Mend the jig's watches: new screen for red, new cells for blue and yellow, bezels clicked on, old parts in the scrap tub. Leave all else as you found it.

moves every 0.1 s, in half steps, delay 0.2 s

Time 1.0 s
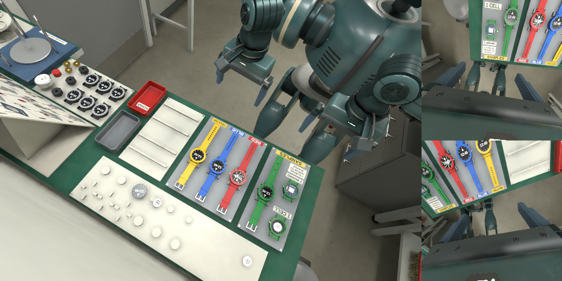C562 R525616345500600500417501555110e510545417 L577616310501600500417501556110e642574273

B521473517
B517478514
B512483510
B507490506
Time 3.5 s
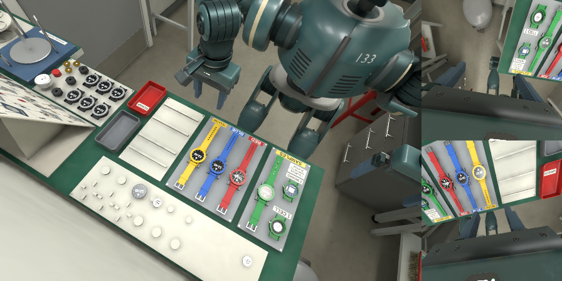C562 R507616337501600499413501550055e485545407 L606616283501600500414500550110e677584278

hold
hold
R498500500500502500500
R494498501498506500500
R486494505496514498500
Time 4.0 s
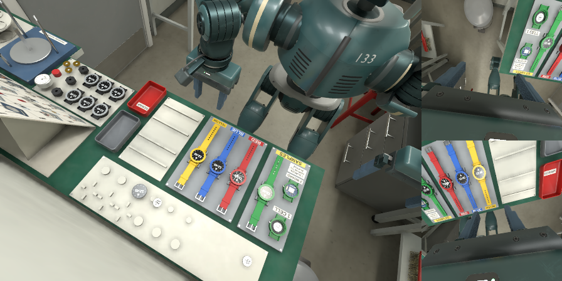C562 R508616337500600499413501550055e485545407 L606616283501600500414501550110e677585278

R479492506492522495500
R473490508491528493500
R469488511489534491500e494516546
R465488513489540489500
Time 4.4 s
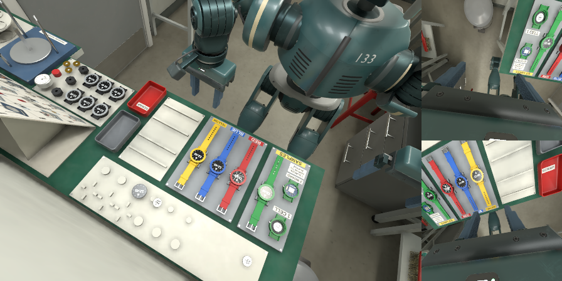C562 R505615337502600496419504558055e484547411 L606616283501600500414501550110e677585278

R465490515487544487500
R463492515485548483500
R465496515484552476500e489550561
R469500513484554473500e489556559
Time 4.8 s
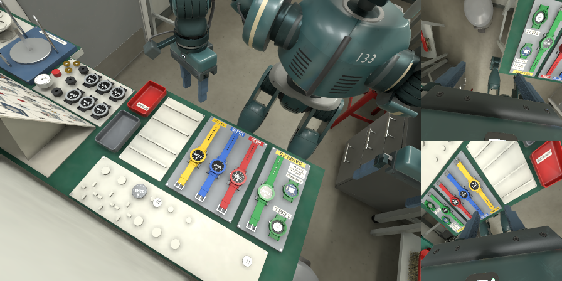C562 R497613340508599486440516579055e482552422 L606616283501600500414501550110e677584278

R473502510485554467500e487570555
R480508504485552463500
R490512495488550459500
R501514486490546453500
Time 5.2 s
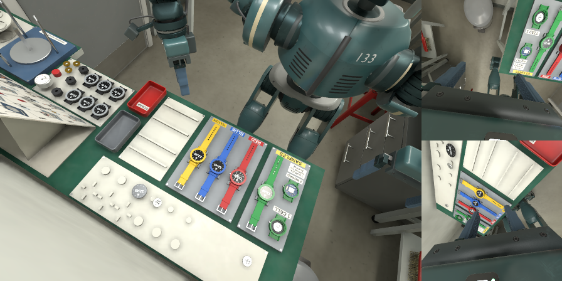C562 R490612343520593468482536592055e479566436 L606617283501600500414501550110e677585278

R512516479492540449500e480600504
R521518470496534449500e477602490
R531520463500526450500e478598472
R540520457506516456500e478592452
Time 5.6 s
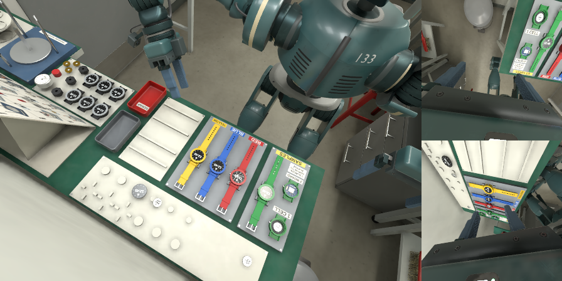C562 R490615340537579451528541587055e475586441 L606616283501600500414501550110e677585278

R546522454511506465500e479580438
R552522454514498475500e482566428
R556526457518492483500e485552420
R556528459519486494500e486536410 L500500500
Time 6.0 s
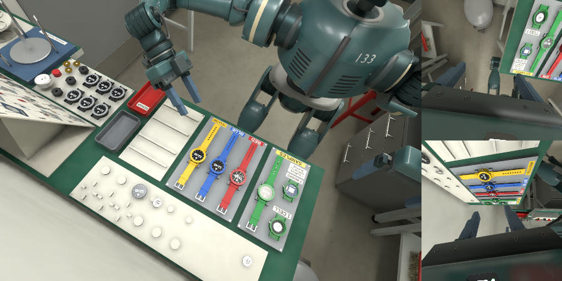C562 R499619331554566448551524583055e471607431 L606616283501600500414501550110e677585278

R554528461520482504500e490524405
R554526463521482512500e495510399
R551524466520482520500e497492403
R547522470520482526500e500482406
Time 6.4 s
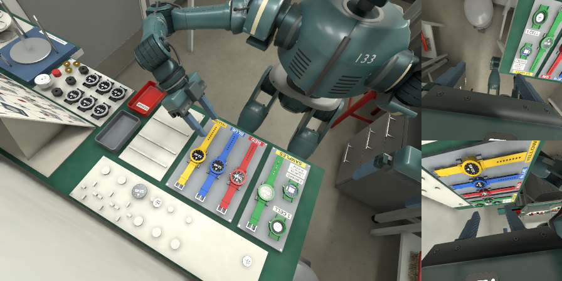C562 R511625322563569464543508590055e468616411 L606616283501600500414501550110e677584278

R541516473518484528500e506474410
R534512477515486531500e509466418
R528510478515490533500e513460423
R522508480513492535500e516458429
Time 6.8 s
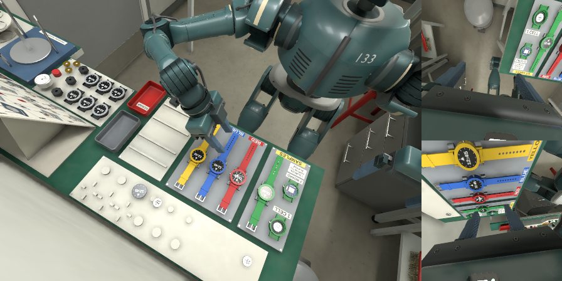C562 R521630315553583483530500595055e468612389 L606616283501600500414501550110e677584278

R514506483509492535500e517458441
R507502487507494533500e521456446
R503498488507498531500e518456455
R501496488505498529500e520462460
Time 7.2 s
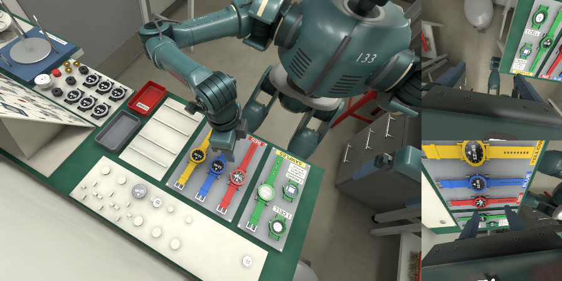C562 R526632311530595495523498597055e472603373 L606616283501600500414501550110e677584278

R499496490502498524500e519468468
R497496492502500520500e514474477
R496498496501500516500e509478487
R498498496501500510500
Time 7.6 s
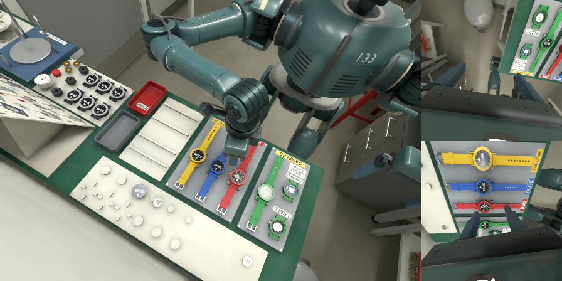C562 R527632308508600499522499598055e476594365 L606616283501600500414501550110e677584278

R500498498
R500500500500500500500
hold
hold
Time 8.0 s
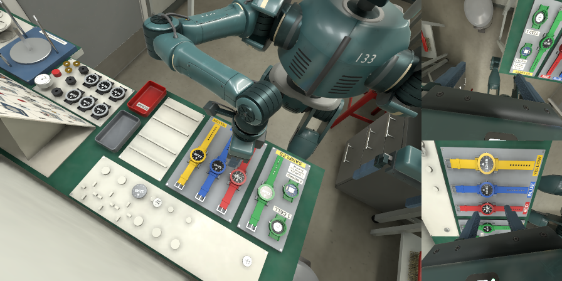C562 R526631307500600500522500597055e478591362 L606616283501600500414501550110e677585278

R509510491500506500500
R520524480500512500500
R527540468500518500500
R527550466500522500500
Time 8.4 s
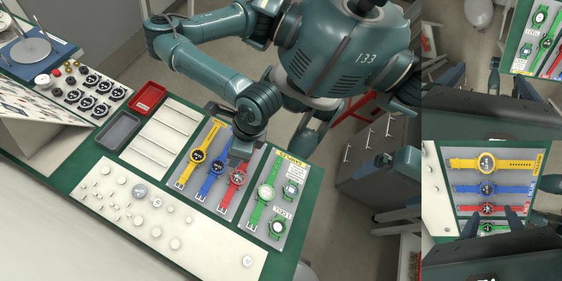C562 R527632306500600500524500597055e478592361 L606616283501600500414501550110e677585278

R522556474498522500500
R513556485498520500500
R507546493500516500500
R502532496500512500500
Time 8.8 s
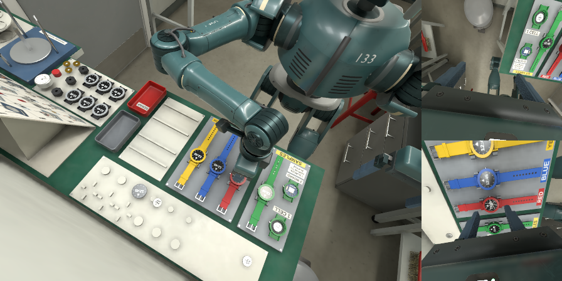C562 R532643300500600500538500592055e482596355 L606616283501600500414501550110e677585278

R500516500
hold
hold
R500500500
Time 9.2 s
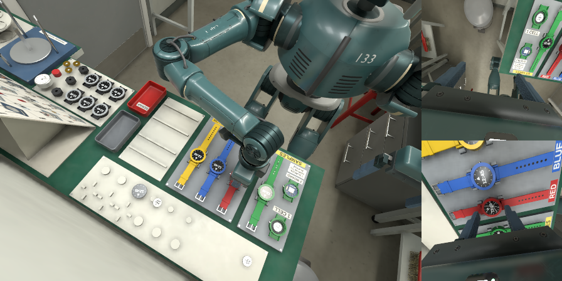C562 R533650299500600500547500588055e483600354 L606616283501600500414501550110e677585278

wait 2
R500516500
R500532502
R500528502
R498514500
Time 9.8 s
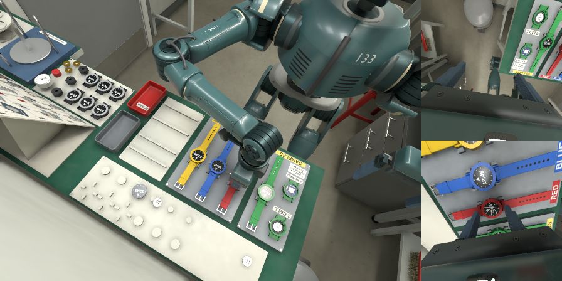C562 R533653299500600500547500588055e483601355 L606616283501600500414501550110e677585278

hold
hold
R500504500500500500479
hold
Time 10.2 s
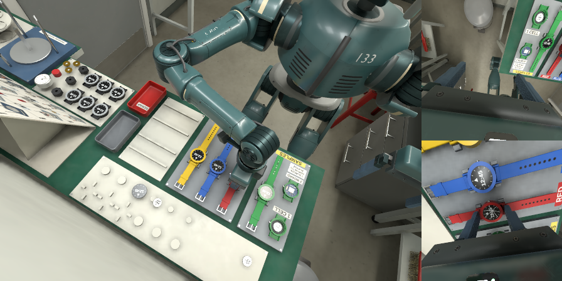C562 R533655299500600500546500589054e483603355 L606616283501600500414501550110e677585278

hold
hold
hold
R500506500498500502500
R500508500496500504500
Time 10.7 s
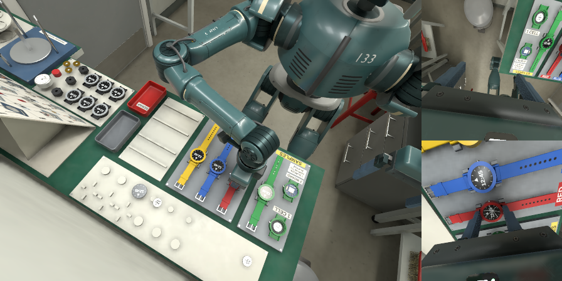C562 R533655299500600499546500589047e483603355 L606616283501600500414501550110e677585278

R500510500492500505500
R500508500485500509500
hold
hold
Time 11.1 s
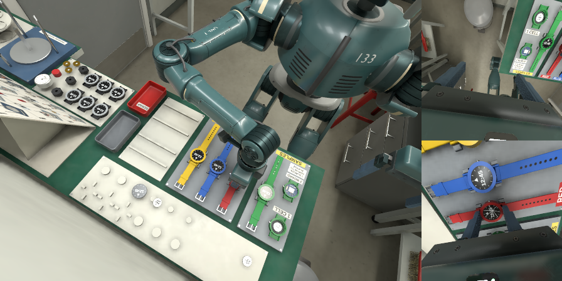C562 R533655299499600497546503588047e482602355 L606616283501600500414501550110e677584278

hold
R500514500494500503500
R500514500492500505500
R500514500493500505500
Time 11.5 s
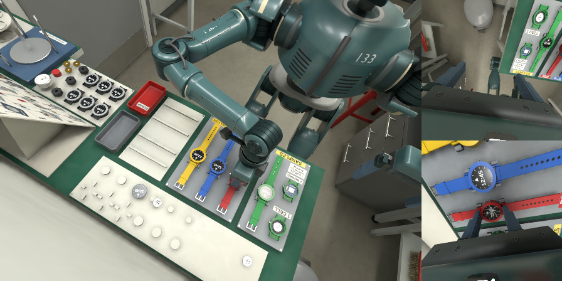C562 R533655299497600493546508588047e482602356 L606616283501600500414501550110e677585278

hold
hold
R498508500512500495500
R500498500523500488500
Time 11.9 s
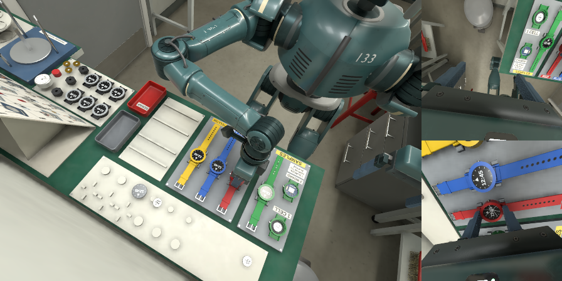C562 R533654299494599489546513588047e481602356 L606616283501600500414501550110e677585278

R500482500517500491500
R498470502504498496500
R481468512500488500500
R460472525500476500500
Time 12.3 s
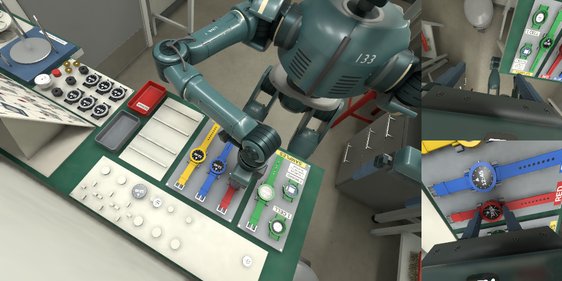C562 R533653299500600500547500589047e483601355 L606616283501600500414501550110e677585278

R436482539500464498500
R417492549500456500500
R407498558502450500500
R400500561502448500500
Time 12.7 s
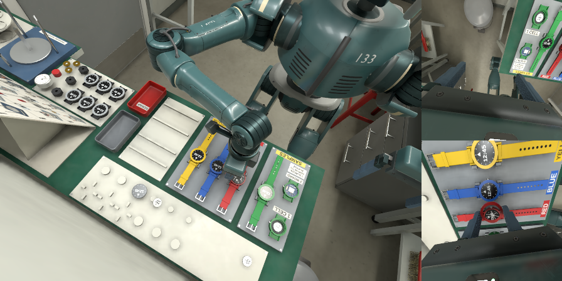C562 R524647304500600499530501595047e477599363 L606616283501600500414501550110e677585278

R396500563502446498500
R396504563502446500500e473496602
R409514556500450500500e482494591
R426524544500456500500e492504568
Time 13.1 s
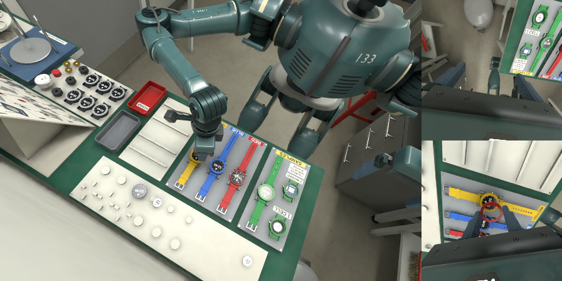C562 R503647317501600500492500600047e468599384 L606616283501600500414501550110e677585278

R451534528502466500500
R475542516502474500500
R489540507500486502500
R498530502
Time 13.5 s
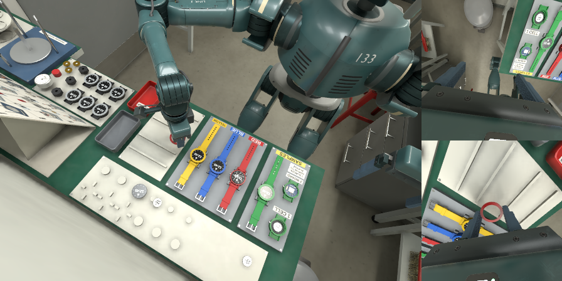C562 R486652327501600500460500592047e465600399 L606616283501600500414501550110e677584278

R500520500500500500500
R502512498
hold
R500502500500500500510
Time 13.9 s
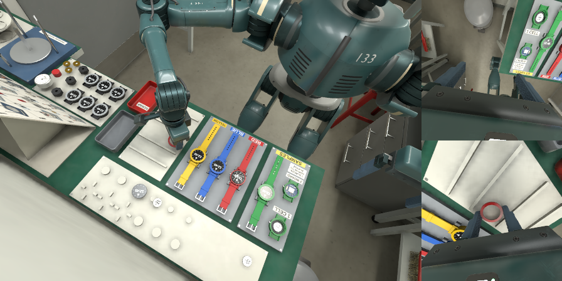C562 R485659328500600500454500589047e465602401 L606616283501600500414501550110e677584278

R500502500500500500507
hold
hold
hold
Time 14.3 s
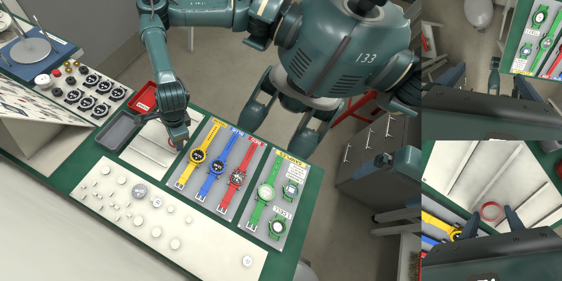C562 R485659328500600500454500589054e465602401 L606616283501600500414501550110e677584278

hold
R502482498
R504462496500500500491
R515452491
R528452482
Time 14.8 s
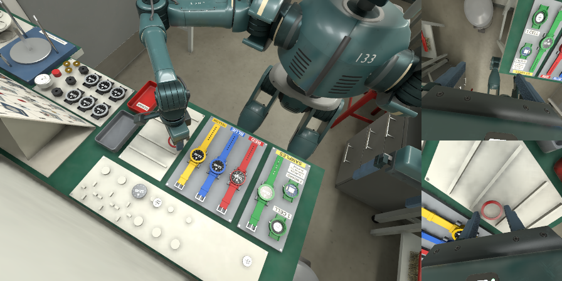C562 R485656328500600500454500589053e465602401 L606616283501600500414501550110e677584278

R551464466
R572480454
R585492449e515494419
R589498448e522494416
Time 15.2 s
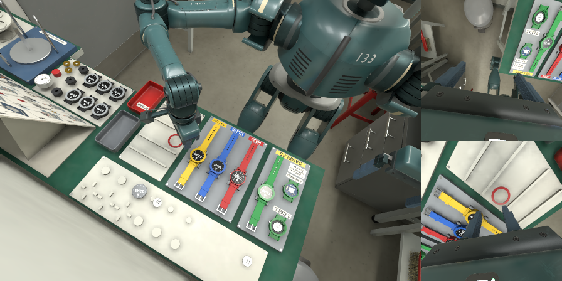C562 R494648323500600500454500589045e466599394 L606616283501600500414501550110e677584278

R589500446e528498414
R587500446e534498415
R583502449
R578504453
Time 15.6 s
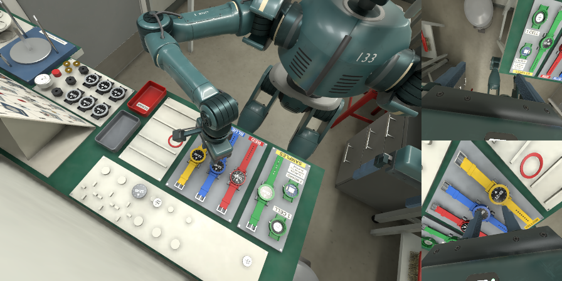C562 R514647311500600500454500589045e471598375 L606616283501600500414501550110e677584278

R566508460
R551514470
R534520481
R519522490
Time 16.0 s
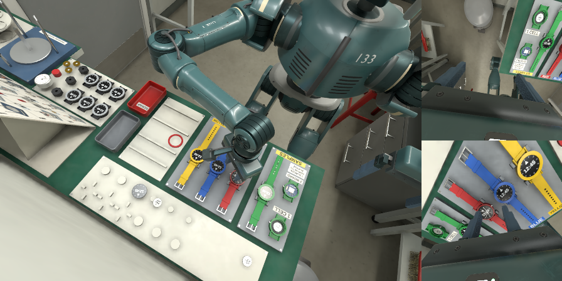C562 R529648301500600500454500589045e479598359 L606616283501600500414501550110e677585278

R507518495
R500512498
hold
hold
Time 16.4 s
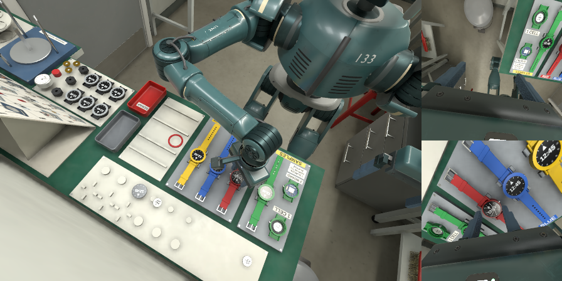C562 R533652299500600500454500589045e483601355 L606616283501600500414501550110e677585278

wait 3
R500506500
R500510500
R500510500
R500508500
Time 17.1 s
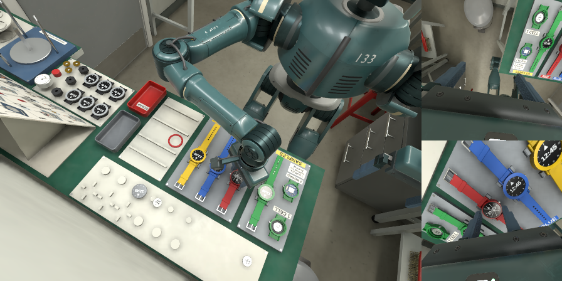C562 R533653299500600500454500589045e483601355 L606616283501600500414501550110e677585278

R500506500
R500502500500500500493
hold
hold
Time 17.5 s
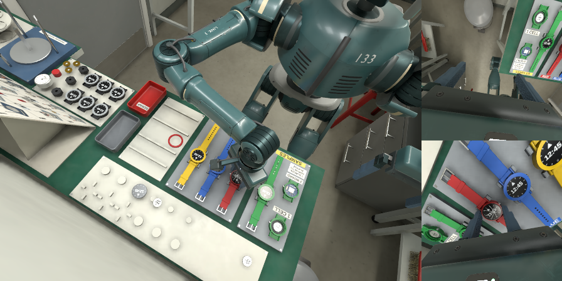C562 R533655299500600500454500589045e483602355 L606616283501600500414501550110e677585278

hold
R500500500500500500497
R500488500
R498474502
R487464513500506500500
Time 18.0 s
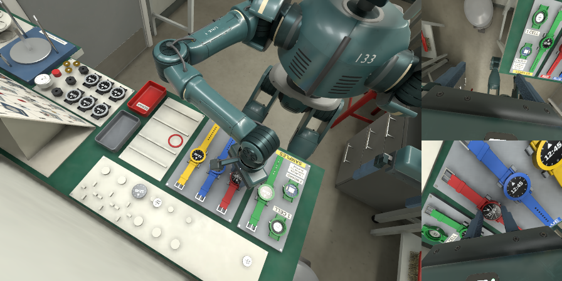C562 R533655299500600500454500589040e483602355 L606616283501600500414501550110e677585278

R474462526500514500500
R454470544500520500500
R436484561500524500500
R425494572500526500500
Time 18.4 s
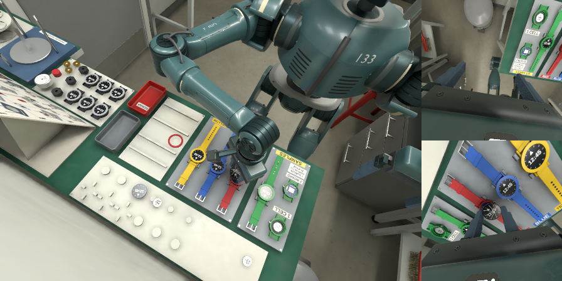C562 R530648302500600500459501591039e480599358 L606616283501600500414501550110e677585278

R419500579502528500500
R417502581502530500500
R415500581500530500500
R417500581500528500500
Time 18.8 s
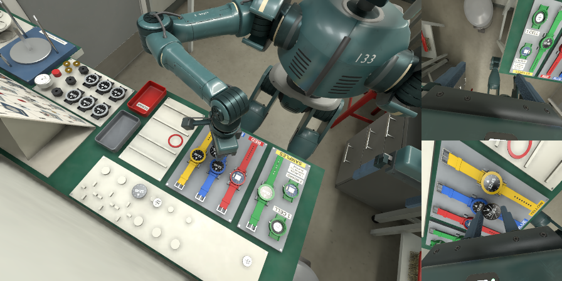C562 R514646317500600500478501598039e470598378 L606616283501600500414501550110e677585278

R417500581502528502500e490490616
R415500581502528502500
R415500581502530500500
R416500583502530500500
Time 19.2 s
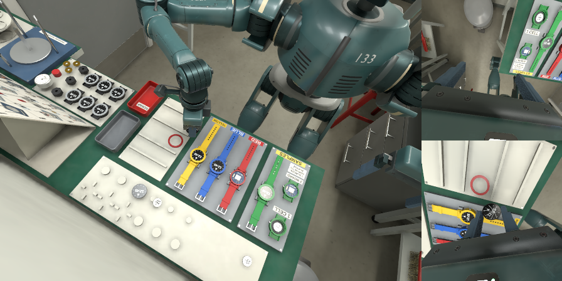C562 R496646335500600499500501600039e465598404 L606616283501600500414501550110e677584278

R417500581500528500500
R421500577500528500500
R425502574502528500500
R436504563502526500500
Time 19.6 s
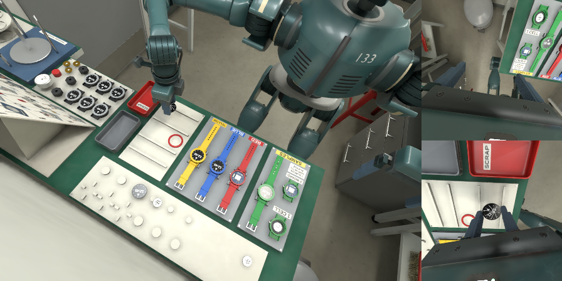C562 R477646353500600499523501597039e469597428 L606616283501600500414501550110e677584278

R449510550500524502500
R467516531500518502500
R478518520502514500500
R491514509
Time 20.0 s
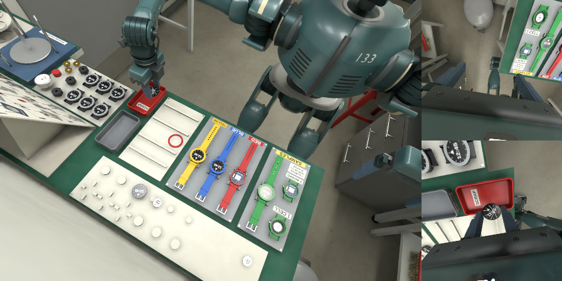C562 R463647367500600500542500591039e475596441 L606616283501600500414501550110e677584278

R498510502
R500506500
hold
hold
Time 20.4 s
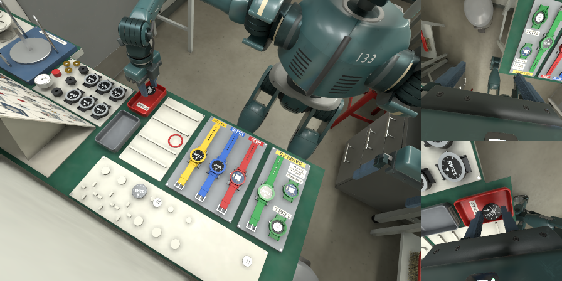C562 R460650370500600500547500588039e476596443 L606616283501600500414501550110e677584278

hold
R500512496
R501526494498498500500
R500534496
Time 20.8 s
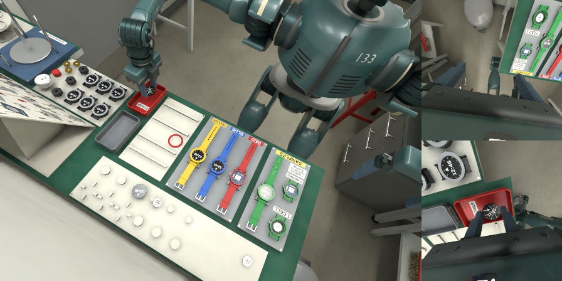C562 R460651370500600500547500588039e476596443 L606616283501600500414501550110e677584278

R502534500
R500524500
R500512498
R500506500
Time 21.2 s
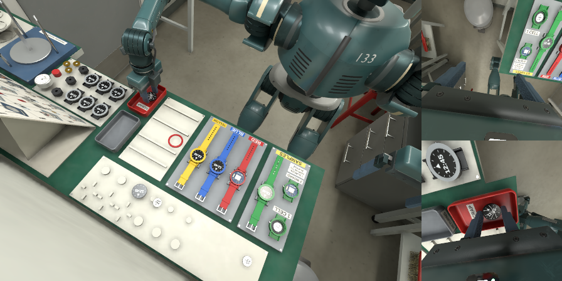C562 R460658369500600500546500589039e476596442 L606616283501600500414501550110e677584278

R500502500500500500507
hold
hold
hold
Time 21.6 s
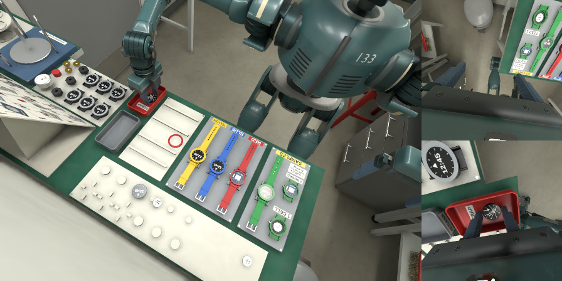C562 R460659369500600500546500589046e475597442 L606616283501600500414501550110e677584278

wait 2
R500488500
R500476500
R500470500
R500470498500498500503
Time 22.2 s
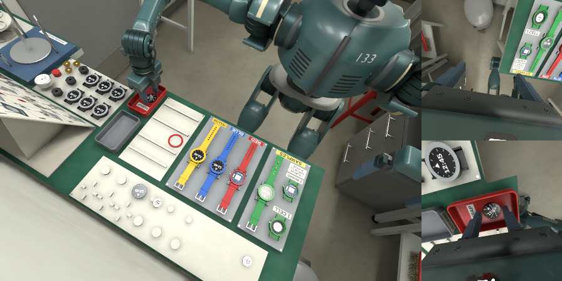C562 R460657369500600499546500589046e475597442 L606616283501600500414501550110e677584278

R501466484500492500500
R503464464500484500500
R503474438502474500500
R503486416502468500500
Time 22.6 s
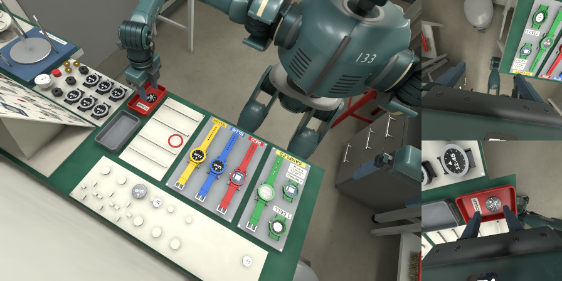C562 R460650366500600499542501591049e475596441 L606616283501600500414501550110e677584278

R503494400500464500500e466504407
R505500394498462500500e473500399
R506502390498462500500e479498396
R506500390500462500500e489504393
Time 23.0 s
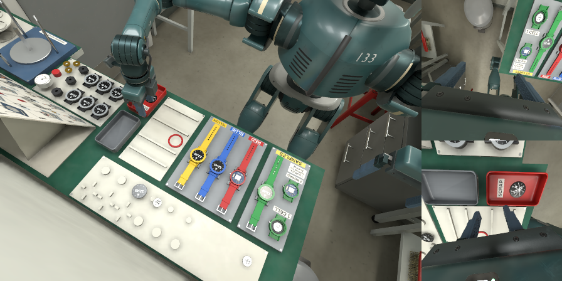C562 R461647347500600500518500598049e468598424 L606616283501600500414501550110e677584278

R506498392500462500500e497504393
R508502392500462500500e506498392
R506502392498462500500
R506500392498462500500
